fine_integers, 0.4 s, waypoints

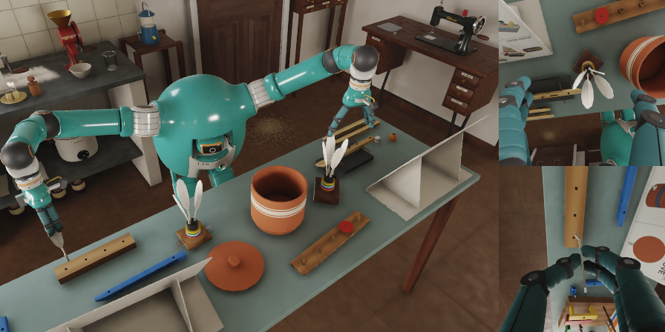R 443 -571 183, 23 5 -97, 91 34 24, 0, tips 0 -8 145, 12 6 146, -12 7 146. L 505 352 318, -1 0 -100, 0 -100 0, 126, tips 0 75 145, 12 -74 147, -12 -74 147. Base. Camera 1309 -354 1007, -70 31 -64, 40 92 0
44263,-57133,18281,17005,24316,2698,0,0,-783,14454,1151,641,14582,-1151,712,14621,50471,35196,31786,-31375,-22,104,12610,0,7514,14545,1152,-7406,14654,-1152,-7406,14654,0,0,0

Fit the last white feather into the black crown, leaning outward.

45801,-50323,19427,10175,28163,1624,51,0,71,13978,1151,29,14284,-1152,-68,14312,50482,35206,31774,-31378,-21,105,12610,0,7514,14545,1151,-7406,14654,-1152,-7406,14654,-6,-10,-1
